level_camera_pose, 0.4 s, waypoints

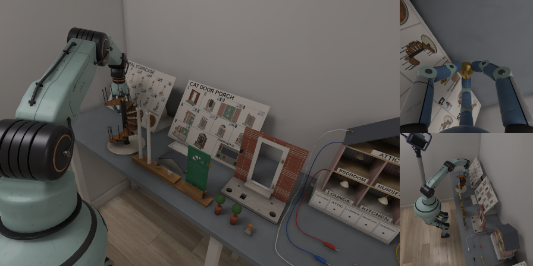R -356 539 1046, 0 100 0, -100 1 8, 19, tips 0 -18 146, 15 9 147, -15 9 147. Base. Camera 1418, 5 52 85, 100 -10 0
R411635511500600500400501508019t500500500i500500500m500500500 B500500500

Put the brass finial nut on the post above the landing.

R419604506500600500401500489004t500511495i485492492m514492492
